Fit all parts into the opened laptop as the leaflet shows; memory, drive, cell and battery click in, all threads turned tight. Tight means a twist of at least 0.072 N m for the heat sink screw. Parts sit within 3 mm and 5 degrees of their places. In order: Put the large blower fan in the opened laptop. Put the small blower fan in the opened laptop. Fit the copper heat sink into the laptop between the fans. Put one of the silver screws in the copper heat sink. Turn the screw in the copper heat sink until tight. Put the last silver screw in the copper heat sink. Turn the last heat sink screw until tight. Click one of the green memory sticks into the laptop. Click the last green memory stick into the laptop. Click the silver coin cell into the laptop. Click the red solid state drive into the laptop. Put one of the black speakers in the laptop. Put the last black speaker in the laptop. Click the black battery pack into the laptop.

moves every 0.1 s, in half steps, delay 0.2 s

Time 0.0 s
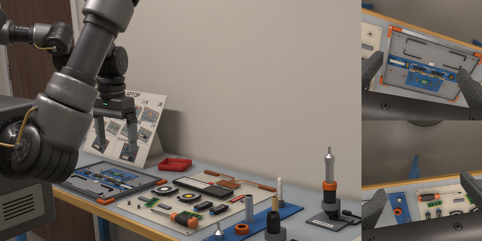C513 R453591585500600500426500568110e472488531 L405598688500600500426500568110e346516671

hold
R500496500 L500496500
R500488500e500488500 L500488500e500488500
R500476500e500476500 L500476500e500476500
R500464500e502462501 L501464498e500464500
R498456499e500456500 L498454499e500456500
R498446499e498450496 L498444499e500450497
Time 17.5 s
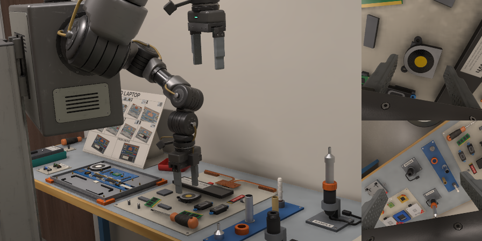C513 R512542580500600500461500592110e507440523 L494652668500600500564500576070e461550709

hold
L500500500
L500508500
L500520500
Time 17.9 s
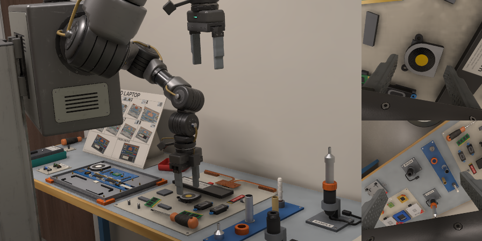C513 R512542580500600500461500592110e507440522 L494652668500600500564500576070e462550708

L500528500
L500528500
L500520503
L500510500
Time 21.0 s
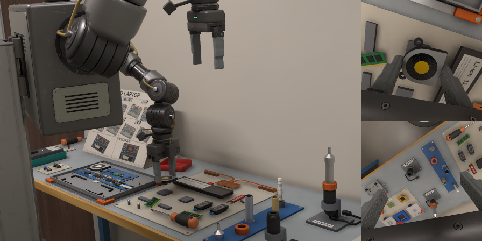C513 R512542580500600500461500592110e507440522 L474650691500600500569500573057e437544723

L428504580502506501500e417476519
L434508573502506501500e429480513
L454520553e455494506
L474528530e479504501
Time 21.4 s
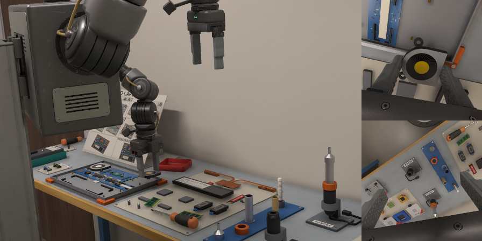C513 R512542580500600500461500592110e507440522 L459650707500600500572500570057e418540729

L490522513
hold
hold
hold
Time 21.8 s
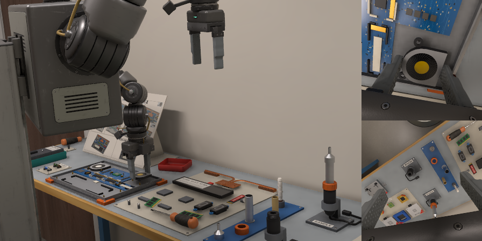C513 R512542580500600500461500592110e507440522 L452654715500600500573500569057e412540729

hold
L501502498
L501506498498502499500
L500508497
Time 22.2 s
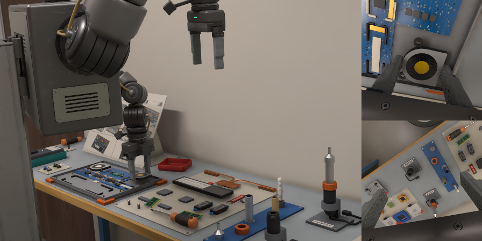C513 R512542580500600500461500592110e507440522 L452654715500600501573500569057e412540729

L498508499
L498508499
L500508500
L501508498
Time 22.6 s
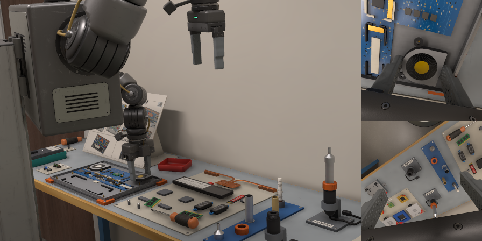C513 R512542580500600500461500592110e507440523 L452656715500600500573500568057e412541729

L501508498
L500508500
L500506500
L500504500
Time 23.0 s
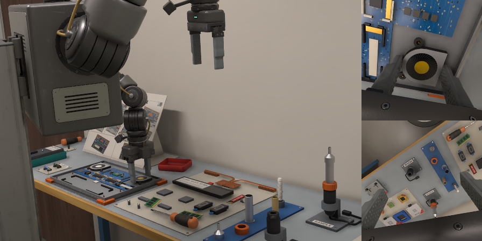C513 R512542580500600500461500592110e507440522 L452658715500600500573500568057e413542729

hold
hold
hold
L498500499501500498510
L500500500501500498507
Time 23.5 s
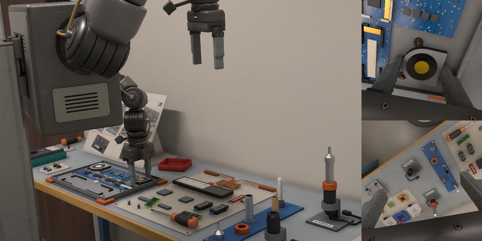C513 R512542580500600500461500592110e507440523 L452658715500600500573500568057e414542729

hold
L500498500
hold
L500486500
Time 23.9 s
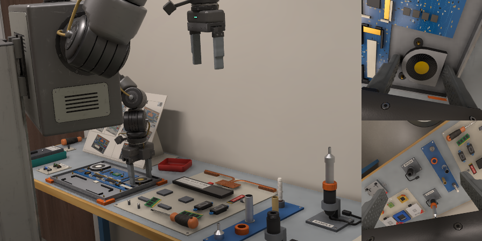C513 R512542580500600500461500592110e507440523 L452659715501600500573499568064e413542729

L501474498
L508464493500504500500
L518462486500510500500
L535472474500520500500
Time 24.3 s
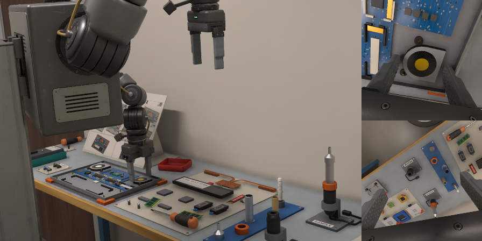C513 R512542580500600500461500592110e507440522 L452655715501600500574499568064e412541729

L553484465500532500532
L562496457500538503500
L566498455502540501500e579506486
L565500452500540500500
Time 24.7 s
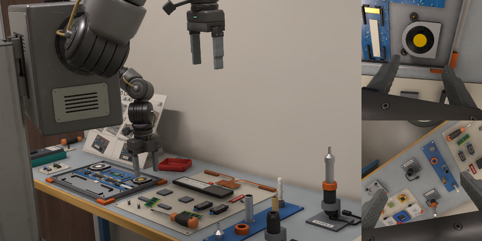C513 R512542580500600500461500592110e507440523 L460650709501600500584499555064e416539729

L562500452500540500500
L564498453500540500500
L566498455500540500500
L564500453500540500500
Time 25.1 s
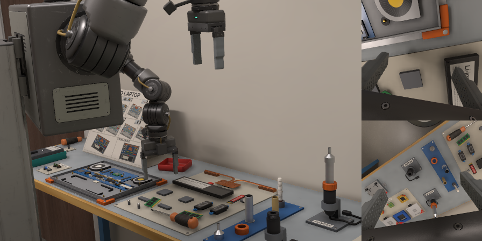C513 R512542580500600500461500592110e507440523 L473650700501600500595499530096e431541726

L566500455500540500500
L566500460500540500500
L566498467500540500500e567496466
L567498476500540500500e565492465
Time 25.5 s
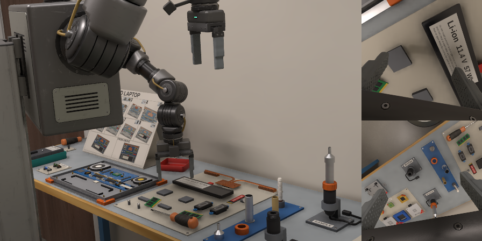C513 R512542580500600500461500592110e507440523 L486650691501600500600500502096e445542720

L568498487501538498500
L570500498501538498500
L569500508500540500500
L571500517500540500500
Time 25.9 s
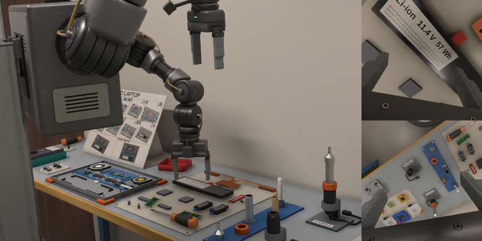C513 R512542580500600500461500592110e507440522 L500650687501600500597499475096e458542713

L573500524500540500500
L574498529503540500500
L574498529503540500500
L565502527500538500500
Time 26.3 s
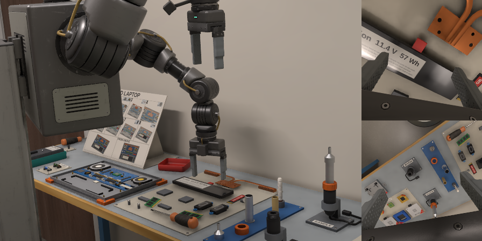C513 R512542580500600500461500592110e507440522 L514650691500600500586500449096e468541706

L557508524500536500500
L542516517501524498500
L528522509501512498500
L514518505
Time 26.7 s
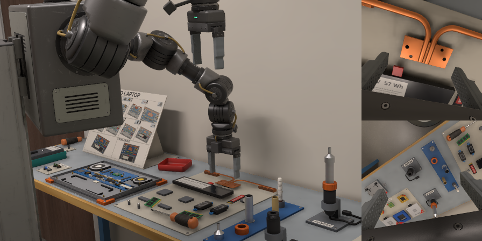C513 R512542580500600500461500592110e507440522 L527651696500600500570500429096e477542696

hold
hold
hold
L499512502
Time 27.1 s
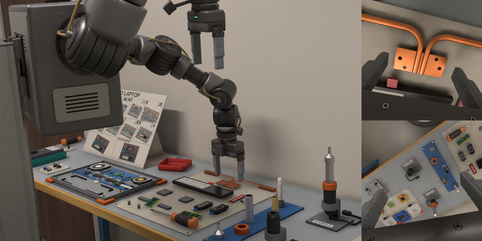C513 R512542580500600500461500592110e507440522 L529654697500600500568500427096e480546691

L497526500
L498532499
L500526497
L500514500
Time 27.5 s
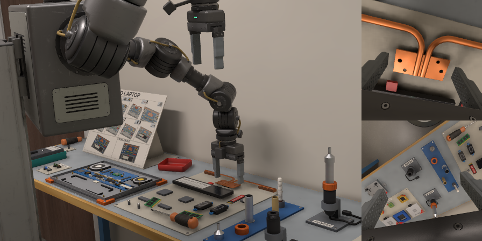C513 R512542580500600500461500592110e507440522 L529657697501600500568500427096e480548690

hold
hold
L500500500499500502482
L500500500
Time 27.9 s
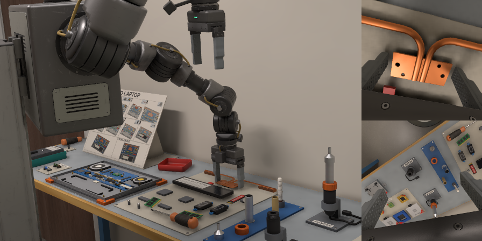C513 R512542580500600500461500592110e507440522 L529660697501600500568500427096e480551688

hold
hold
hold
hold
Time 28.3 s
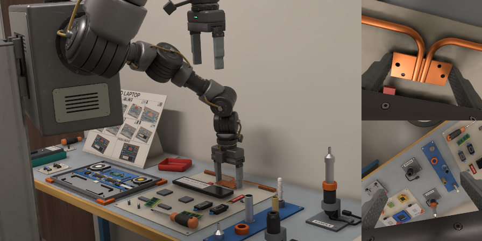C513 R512542580500600500461500592110e507440522 L529660697500600500568500427083e481551687

L500494500501500498493
L500476500501500498504
L500454500500500500500
L500446500
L498450499
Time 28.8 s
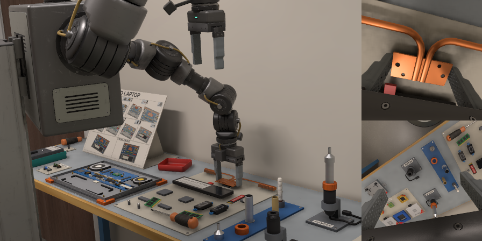C513 R512542580500600500461500592110e507440522 L529657697500600500568500427083e480550689

L500468500
hold
hold
L500500500
